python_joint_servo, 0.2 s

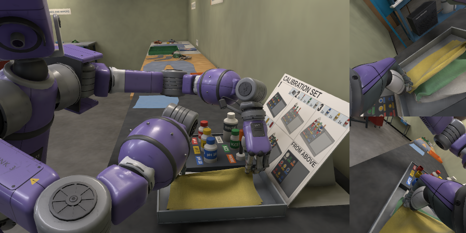R joints 102 14 -79 100 92 -67 -29, 385 133 68, 0 -1 -100, -34 94 0, 0, tips 13 42 124, 21 48 125, 6 52 126, -13 47 122. L joints 105 45 -72 75 98 -73 -44, 588 208 68, -4 12 -99, -34 93 13, 0, tips 13 -41 124, 21 -49 125, 3 -49 126, -12 -47 121. Torso joints 388. Base. Camera 594 -467 480, -29 89 -36, 95 30 -3
right.servo_j([1.784, 0.239, -1.372, 1.738, 1.602, -1.170, -0.509])
right.gripper.move(0.000)
right.move_thumb(0.013, 0.042, 0.124)
right.move_index(0.021, 0.048, 0.125)
right.move_middle(0.006, 0.052, 0.126)
right.move_ring(-0.013, 0.047, 0.122)
left.servo_j([1.835, 0.793, -1.264, 1.316, 1.718, -1.266, -0.771])
left.gripper.move(0.000)
left.move_thumb(0.013, -0.041, 0.124)
left.move_index(0.021, -0.049, 0.125)
left.move_middle(0.003, -0.049, 0.126)
left.move_ring(-0.012, -0.047, 0.121)
torso.move(0.388)
base.move(0.000, 0.000, 0.000)

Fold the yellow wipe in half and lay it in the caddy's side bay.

right.servo_j([1.786, 0.223, -1.403, 1.727, 1.592, -1.137, -0.504])
right.move_thumb(0.021, 0.084, 0.098)
right.move_index(0.018, 0.022, 0.111)
right.move_middle(0.005, 0.037, 0.118)
right.move_ring(-0.013, 0.047, 0.121)
left.servo_j([1.820, 0.806, -1.266, 1.318, 1.714, -1.258, -0.786])
left.move_thumb(0.021, -0.082, 0.099)
left.move_index(0.018, -0.023, 0.110)
left.move_middle(0.006, -0.035, 0.117)
torso.move(0.387)
